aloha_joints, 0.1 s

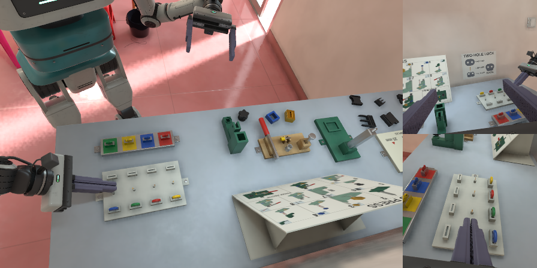R joints 67 55 -84 97 -77 36 -39, 540 -128 839, 32 67 -67, 90 -43 0, 2. L joints -16 21 49 128 -75 74 -45, 398 318 1025, 76 -64 -7, -64 -76 7, 128. Torso joints 327. Base. Camera 799 -139 1538, -31 41 -86, 61 77 15
[-0.284, 0.364, 0.862, 2.226, -1.310, 1.288, -0.783, 1.00, 1.169, 0.966, -1.474, 1.694, -1.336, 0.622, -0.674, 0.01, 0.327, 0.000, 0.000, 0.000]

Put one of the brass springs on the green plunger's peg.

[-0.284, 0.364, 0.863, 2.226, -1.310, 1.288, -0.783, 1.00, 1.238, 1.015, -1.541, 1.834, -1.425, 0.589, -0.520, 0.02, 0.327, 0.000, 0.000, 0.000]
